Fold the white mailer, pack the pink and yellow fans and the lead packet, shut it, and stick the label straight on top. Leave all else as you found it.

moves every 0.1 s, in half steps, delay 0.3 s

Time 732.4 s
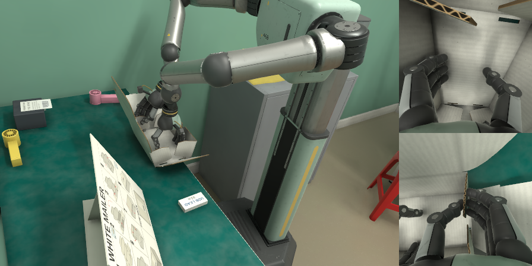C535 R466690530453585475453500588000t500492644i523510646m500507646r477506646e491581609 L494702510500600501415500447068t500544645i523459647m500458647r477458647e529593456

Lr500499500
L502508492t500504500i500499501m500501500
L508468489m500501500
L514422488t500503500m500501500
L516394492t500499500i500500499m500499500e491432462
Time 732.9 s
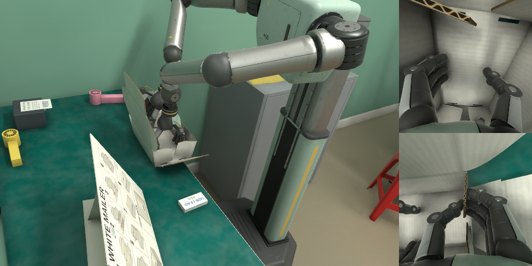C535 R467692531453584474453500588000t500492644i523510646m500508646r477506646e492582611 L494702509500600501415501447069t500544645i523458647m500458647r477457647e529593456

L520392487501504502500i500501499m500502500r500502500
L536408470500520504500t500495500i500504499m500504500r500505500
L552428450498536510500i500504500
L567452430499552514500t500496500
L574472422499560514500t500495500
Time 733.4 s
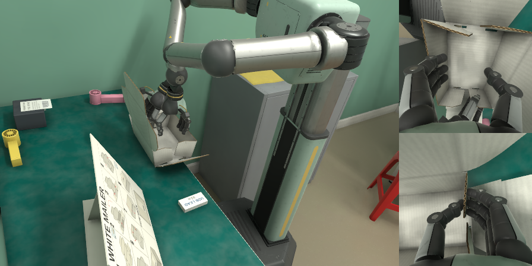C535 R467692531453584474453501588000t500492644i523510646m500508646r477506646e492582611 L498680506498600500414499449070t500547645i523458647m500459647r477458647e528580447

L578482420499564516500i500502500m500502500r500502500
L579482422499564516500t500499500i500501500m500500499r500501500
L579482422499562516500t500499500m500501500e575478394
L578482420499562516500m500499500e595482389
L571492417500552513500e615496389
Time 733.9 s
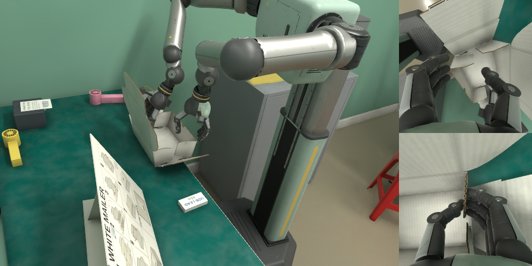C535 R467692531453584474453500588000t500492644i523510646m500508646r477506646e493582611 L517670487484599504401484499061t500541645i523462647m500462647r477462647e538569421

L565508413500538509500e631512397
L556522409499522507500e642524409
L545530418499508503500e629526436
L527522449500502500500e581516464
L509508484e526502489
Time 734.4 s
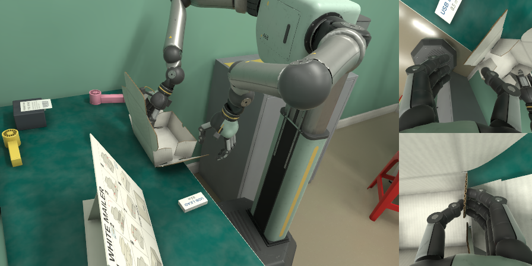C535 R467692531453584474453500588000t500492644i523510646m500508646r477506646e493582611 L534668467476596512413473541061t500541645i523462647m500462647r477462647e566567392

hold
hold
hold
L500500500
L497500499
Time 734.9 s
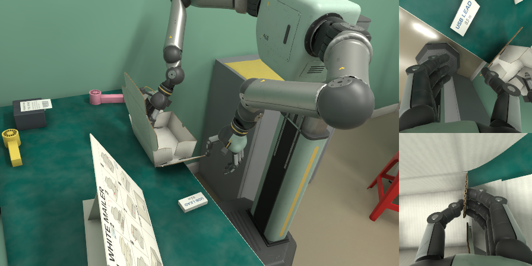C535 R467692531453584474453500588000t500492644i523510646m500508646r477506646e493582611 L541672455475596513415472545061t500541645i523462647m500462647r477462647e584570383

hold
L498500501
hold
hold
R505518502
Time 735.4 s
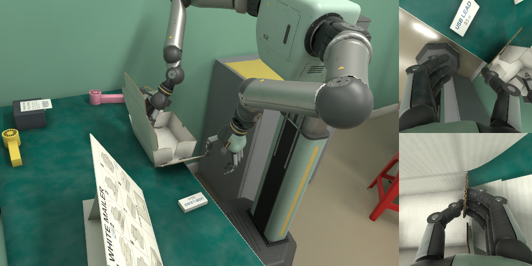C535 R467692531453584474453500588000t500492644i523510646m500508646r477506646e493582611 L540672455475596513415472545061t500541645i523462647m500462647r477462647e584570383

R509522504
R507522505
hold
hold
hold
L493538499500504500500
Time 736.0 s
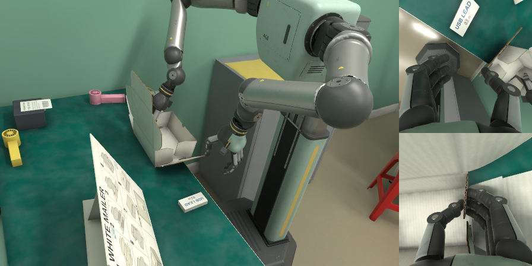C535 R468693531453584474453500588000t500492644i523510646m500508646r477506646e493583611 L540672455475596513415472545061t500541645i523462647m500462647r477462647e584570383

L485570501499508498500
L480554513496508493500
L475514529493504488500
L473482544493500488500
L473466548493500490500
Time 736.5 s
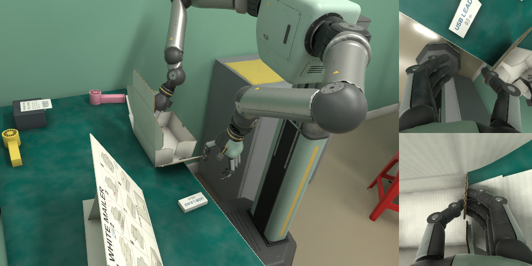C535 R468693532453584474453500588000t500492644i523510646m500508646r477506646e493583611 L539680455477596513416473547061t500541645i523462647m500462647r477462647e581575384

L472462549t500499500e423468547
L472466549
L471474552503498505500
L469486557510498515500t500500499i500499500m500499500r500499500
L473506551520494533500t500501499
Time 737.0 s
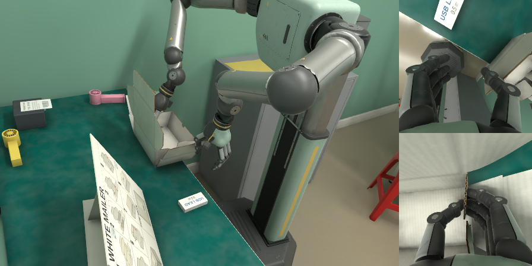C535 R468693532453584474453501588000t500492644i523510646m500508646r477506646e493583611 L531676466485599508415483550061t500540645i523462647m500462647r477462647e560571396

L475520543524488546500t500502499i500498500r500498500
L484522533524488546500t500504500i500497500m500498500r500497500
L488522529522492541500t500503500i500499500m500499500r500499500
L490520524515496533500t500506500i500496500m500496500r500496500
L491520521512498527500t500504500i500499500m500498500r500499500
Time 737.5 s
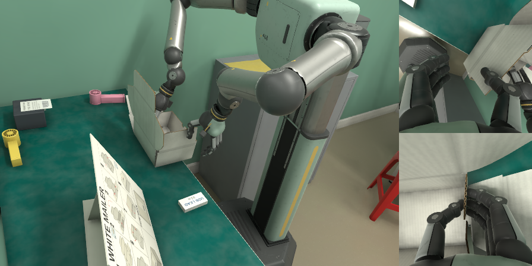C535 R468693532453585474452501588000t500492644i523510646m500508646r477506646e493583611 L523675480464591519419459542061t500540645i523461647m500461647r477462647e559578397

L488522524510500524500t500507500i500495500m500495500r500495500
L488526529509500520500t500505500i500499500m500499500r500499500
L487526532t500508500i500495500m500496500r500495500
L485524531501500502500t500505501i500498500m500498500r500498500
L484522529497500495500t500506501i500497500m500497500r500497500
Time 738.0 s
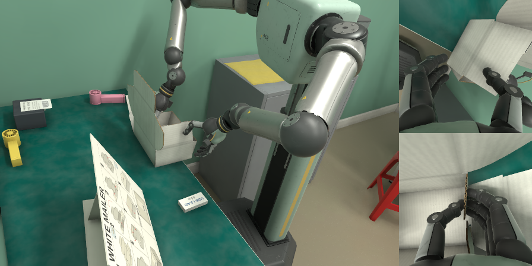C535 R468693532453585474453500588000t500492644i523510646m500508646r477506646e493583611 L520680487441576528431435532067t500544644i523459647m500459647r477459647e575598392

L487518523495500491500t500499501i500501500m500501500r500501500
L490510515495500491500t500494500i500502500m500502500r500502500
L491506509496500493500t500487500i500505500m500506500r500505500
L493504504t500485499i500507500m500507500r500507500
L490502498t500492500i500503500m500503500r500504500
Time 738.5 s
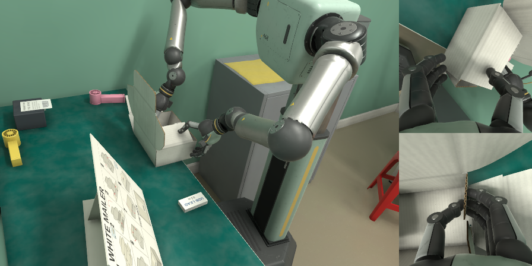C535 R468693532453585474453500588000t500492644i523510646m500508646r477506646e493583611 L516686496438573529434432531078t500551645i523455647m500455647r477455647e570605399

L490502494498500496500i500502500m500503500r500505500
L489502492t500496500i500502500m500504500r500504500
Lt500496500i500503500m500505500r500505500
L493502495
Lt500498500
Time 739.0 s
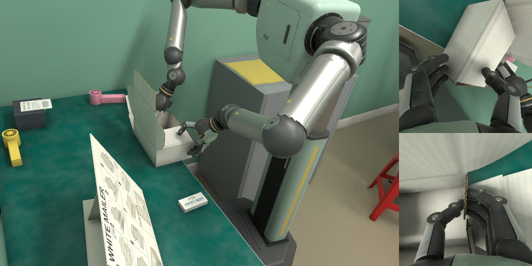C535 R468693532453584474453500588000t500492644i523510646m500508646r477506646e493583611 L513687497441576528431435532064t500541645i523460647m500459647r477458647e567605401

Lt500499500m500504500
L495502498499500498500i500499500m500503500r500502500
L493504504493502488500t500499500i500499500m500501500r500501500e466484518
L490508507488502477500t500501500m500499500r500499500e434470537
L489510508484502470500t500501500m500499500r500499500e419466552
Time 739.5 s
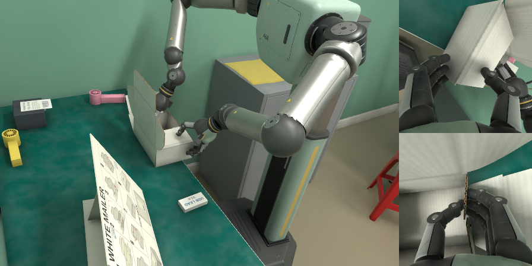C535 R468693532453584474453500588000t500492644i523510646m500508646r477506646e493583611 L513687496442576528431435533063t500540645i523463647m500460647r477459647e566604401

L490516507480508463500r500499500e416466567
R500510500 L492518506476512459500t500500501i500501500m500501500
L496518505478514462500t500499500
L499516503481514469500t500499500m500501500r500501500
L504514500485512476500t500500499i500501500m500500501r500505500
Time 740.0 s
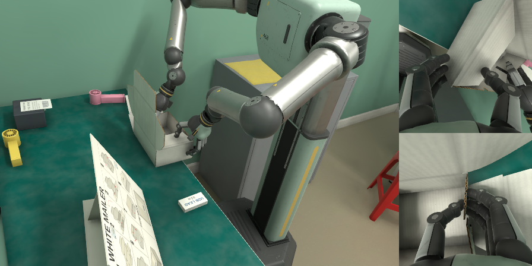C535 R468693532453585474453500588000t500492644i523510646m500508646r477506646e493583611 L511690498460589521421455542064t500540645i523462647m500458647r477459647e551598411

L505512497486510482500t500494499i500503499m500503500r500503499
L505512497487512484500
L506512499490512485500t500493500i500503500r500501500
L508512498493510490500t500494500i500503500m500503500r500501500
L509510495494510494500t500494500i500503500m500503500r500502500
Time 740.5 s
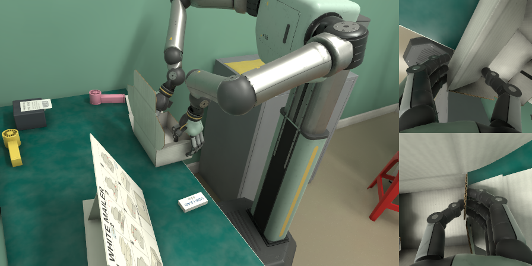C535 R468693532453585474452500588000t500492644i523510646m500508646r477506646e493583611 L511693499486599509419483556064t500541644i523463647m500459647r477462647e539594426

L508510494494510494500i500503500m500503500r500503500
L506510494496508493500t500494500i500503500m500503500r500503500
L507510496497508495500i500503500m500503500r500503500
L507508496495510496500t500495500i500503500m500503500r500503500
L507508496496510497500t500495500i500503500m500503500r500503500
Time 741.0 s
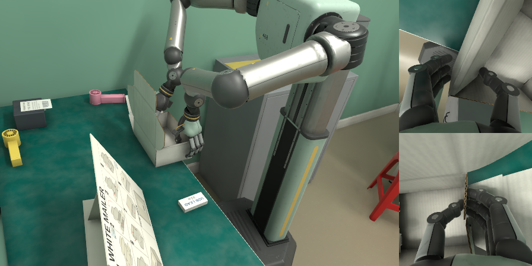C535 R468693532453585474452500588000t500492644i523510646m500508646r477506646e493583611 L513696498495600503424494565055t500535644i523468646m500463647r477464646e536594432

L505506497497508499500t500495500i500503500m500503500r500503500
L505506497499508498500t500495500i500503500m500503500r500503500
L505506497499508498500t500495499i500503499m500503499r500503499
L506506494499506498500t500495499i500503500m500503500r500503500
L506506494t500495499i500503500m500503500r500503500
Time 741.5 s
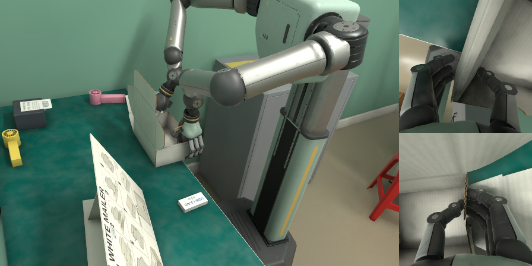C535 R468693532453585474452501588000t500492644i523510646m500508646r477506646e493583611 L514699498499600501429499571046t500531645i523472646m500467647r477468647e535594434

Lt500495499
Lt500494499i500503500m500503500r500503500
Lt500493499i500503500m500503500r500503500
Lt500493498i500503499m500504499r500504499
Lt500492498i500504499m500504499r500504499
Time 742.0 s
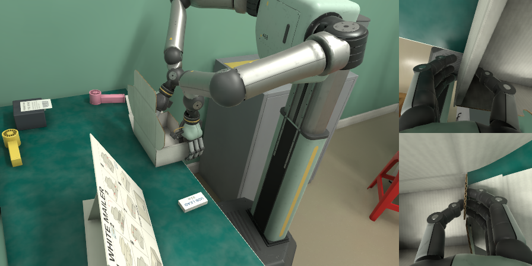C535 R468693532453585474452501588000t500492644i523510646m500508646r477506646e493583611 L515700497500600500432500574039t500527644i523476646m500471647r477472646e535595435

Lt500491498i500504499m500504499r500504499
Lt500491498m500504500r500503500
Lt500490498i500503500m500504500r500503500
Lt500489497i500504499m500504499r500504499
Rr500491496 Lt500488497i500504499m500504499r500504499
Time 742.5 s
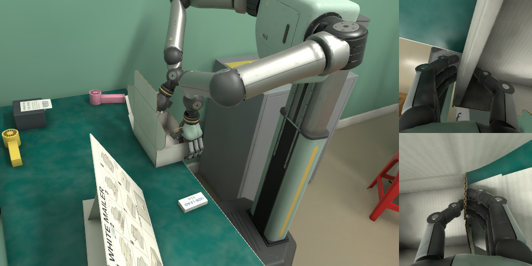C535 R468693532453585474452501588000t500492644i523510646m500508646r477506646e493583611 L515700497500600500432500574031t500524644i523480645m500476646r477476645e535595435

Lt500488496i500505499m500505499r500504499
Lt500487496m500505499r500504500
Lt500486495i500506499m500506498
Lt500485495m500507499r500503500
Lt500484494i500507498m500508498r500503499
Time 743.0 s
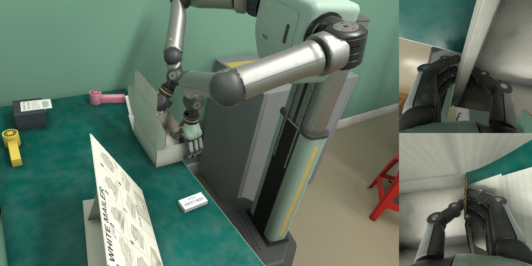C535 R468693532453585474452501588000t500492644i523509646m500508646r477506646e493583611 L515700497500600500432500574025t500521644i523483645m500478646r477481645e535595435

Lt500483494i500508498m500509498r500503499
Lt500483493i500509497m500510497r500504499
Lt500482493i500510497
Lt500482493m500511497r500504499
Lt500481492i500511497m500512497
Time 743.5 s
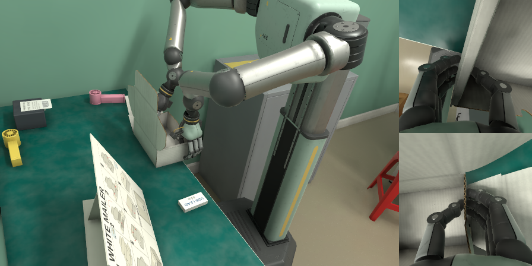C535 R468693531453585474452501588000t500492644i523509646m500508646r477506646e493583611 L515700497500600500432500574023t500520644i523483646m500478646r477484645e535595435

L503498496507500505500t500481492i500512496m500513496r500504499
L504496495520502512500t500481492i500513496m500513496r500505499
Ri500494498r500490495 L504496495529502516500t500481492i500513496m500514496r500506499
L503494494530500518500t500481491i500514495r500506498
R501508502502500499500 L502494495530500518500t500482491i500514495m500514496r500506498
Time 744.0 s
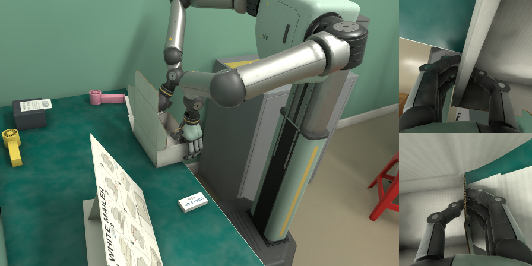C535 R468694531453585474452501588000t500492644i523509646m500508646r477507647e493583611 L515700497499600502432498573018t500516643i523485645m500480646r477486644e536595433

R501508502 L501494497529500516500t500486493i500513496m500513496r500506498
L502496499529500516500m500514496
L501496497530502518500r500504499
L499496498530502518500t500484492r500502500
L497494499532500517500t500483491i500513495m500513496r500501500
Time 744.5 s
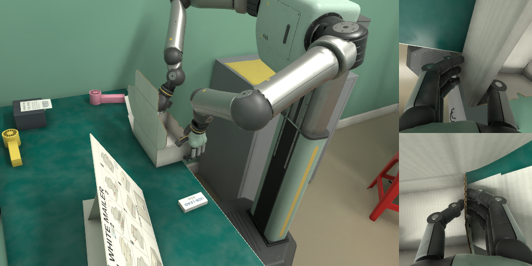C535 R468694531453585474452500588000t500492644i523509646m500508646r477506646e493583611 L516699496484595527435470569007t500509642i523489644m500485645r477492643e550598412

L498494501524500515500
L496494502t500480489r500500499
hold
L496496502512500505500
hold
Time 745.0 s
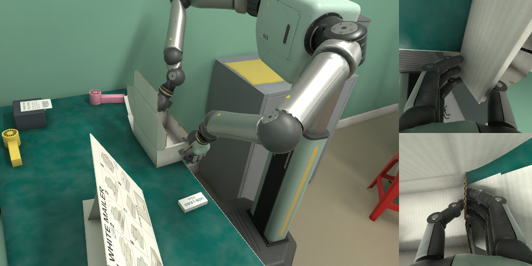C535 R468693531453585474452500588000t500492644i523509646m500508646r477506646e493583611 L517699495473585546440448561012t500513644i523487645m500483645r477493644e565602401

Lt500481489i500513495m500513496r500501500
L496502505t500484491i500512496m500511497r500499501
L494512506t500486493i500511497m500510498r500498502
L494516506t500488494i500510498m500509498r500497501
L494518506508498502500i500509499r500500499
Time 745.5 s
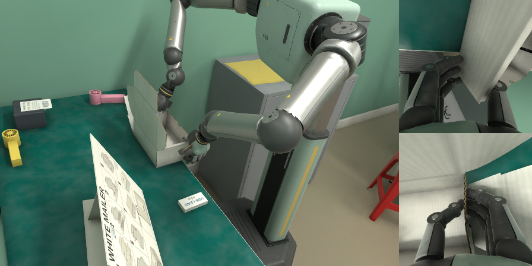C535 R468693531453585474452500588000t500492644i523509646m500508646r477507646e493583611 L516699495473585546440448561012t500512644i523487645m500483645r477492644e564602401

L492524506t500488495i500508499m500508499
R504508503 L493528508507500501500t500489495r500499500
L492528506
Lt500490496
Lm500509498
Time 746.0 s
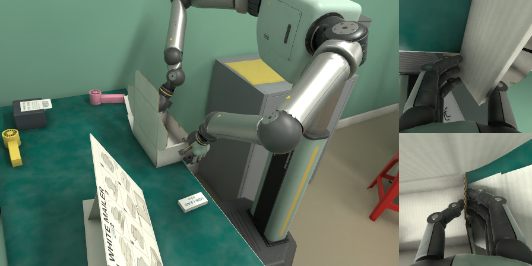C535 R468694531453584475452500588000t500492644i523509646m500508646r477507646e493583610 L516700496472585545441448561013t500512643i523485646m500482646r477492643e564603402

hold
Lt500491496i500509498
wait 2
L497516506t500491497
L500504504t500492497i500508499m500508499
L503500505t500496499i500504499m500504499r500499500
Lt500501500i500500499m500500499r500501500
Li500500499m500500499r500500499
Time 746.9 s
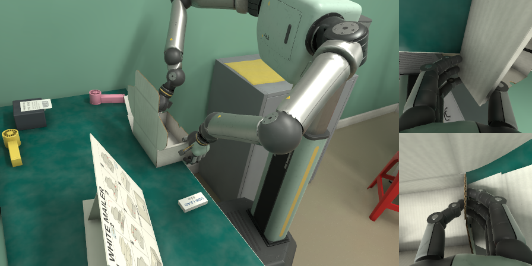C535 R468694531453584475453500588000t500492644i523509646m500508646r477507646e493583610 L516700496472585545441448561013t500512642i523485646m500481646r477492643e564603402

Lt500501500i500500499
Lt500501500i500499500m500499500r500499500
Lt500502500i500499500m500499500r500498500
Lt500507500i500495500m500495500r500492501
Lt500510501i500494501m500494501r500488503
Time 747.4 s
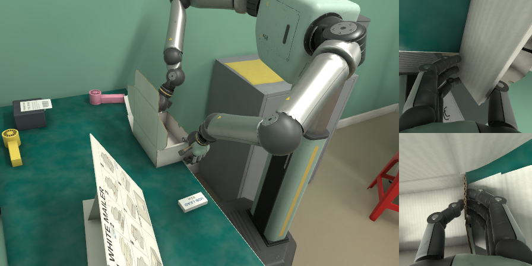C535 R468694531453585474452500588000t500492644i523509646m500508646r477507646e493583611 L516700496472584547441446560016t500514643i523483646m500479646r477491643e565603401

Lt500510502i500493501m500494501r500487503
Lt500506502i500497501m500497501r500492503
L502488499490500494500m500501500r500497501e473480510
L502468495476500485500m500501500
L497448495475502486500i500502500m500504500r500501500
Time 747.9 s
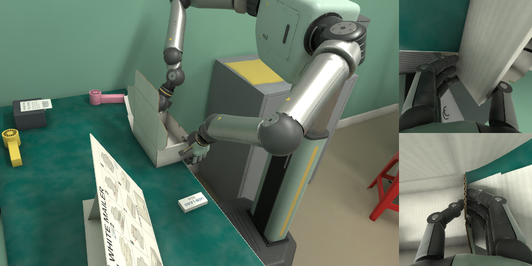C535 R467694531453584474452500588000t500492644i523509646m500508646r477507646e493583611 L516700496472583548441446560030t500521644i523478646m500474646r477480645e565604401

L497436495479502491500t500498500i500501500m500501500
L498426492493504499500t500495498i500503499m500502499r500503499
L496418493506506508500t500499500i500501500m500501500r500501500
L492424493514510513500t500501500m500502500
L484436499517514516500m500502501
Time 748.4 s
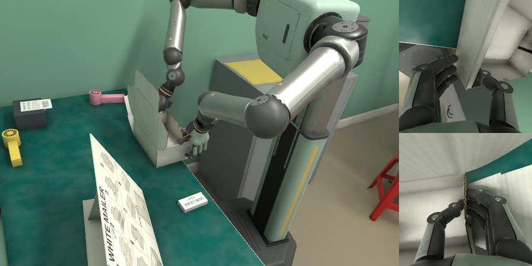C535 R467694531453584474452500588000t500492644i523509646m500508646r477507646e493583611 L516690495479592534437461567031t500524645i523477647m500475647r477477647e555594405

L471462509517516520500
L458492515516520526500
L467506511512516519500m500501500
hold
L498500501
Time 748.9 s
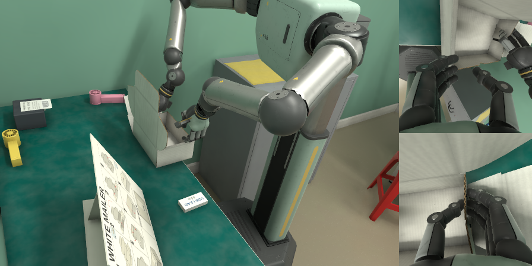C535 R468694531453584474452500588000t500492644i523509646m500508646r477507646e493583611 L511673495472584547451446568028t500523645i523478647m500477647r477478646e562587397

hold
L503500501
hold
L503500501
L505500502
hold
